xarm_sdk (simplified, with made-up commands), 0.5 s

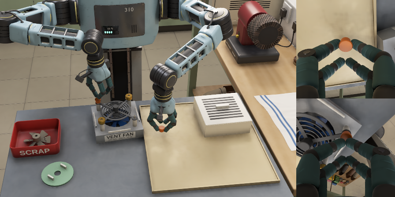R 364 -95 111, -5 7 -100, -78 -63 0, 0, tips 18 -8 128, 19 8 128, -19 7 130, -19 -6 130. L 503 111 53, -8 2 -100, -29 -96 0, 13, tips 19 15 131, 19 -15 131, -19 -9 129, -19 8 128. Base. Camera 1542 -82 977, -79 11 -61, 13 99 0
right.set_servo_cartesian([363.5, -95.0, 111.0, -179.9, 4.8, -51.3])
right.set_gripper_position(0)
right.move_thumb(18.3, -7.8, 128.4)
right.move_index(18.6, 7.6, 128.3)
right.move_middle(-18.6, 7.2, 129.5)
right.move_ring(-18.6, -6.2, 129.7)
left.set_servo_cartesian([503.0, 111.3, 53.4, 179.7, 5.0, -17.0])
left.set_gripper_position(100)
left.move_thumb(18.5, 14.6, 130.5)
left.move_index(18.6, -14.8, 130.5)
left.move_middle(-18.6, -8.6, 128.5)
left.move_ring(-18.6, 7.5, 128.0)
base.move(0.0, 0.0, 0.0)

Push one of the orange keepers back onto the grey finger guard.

right.set_servo_cartesian([361.7, -94.5, 115.0, -179.8, 4.9, -51.2])
right.set_gripper_position(219)
right.move_thumb(18.3, -22.7, 131.6)
right.move_index(18.6, 22.4, 131.4)
right.move_middle(-18.6, 23.0, 131.3)
right.move_ring(-18.6, -22.5, 131.5)
left.set_servo_cartesian([501.9, 111.6, 54.0, 179.8, 4.9, -17.0])
left.set_gripper_position(0)
left.move_thumb(18.5, 10.3, 129.3)
left.move_index(18.6, -7.7, 128.3)
left.move_middle(-18.6, -8.8, 128.6)
left.move_ring(-18.6, 8.0, 127.7)
base.move(-0.1, 0.0, 0.0)
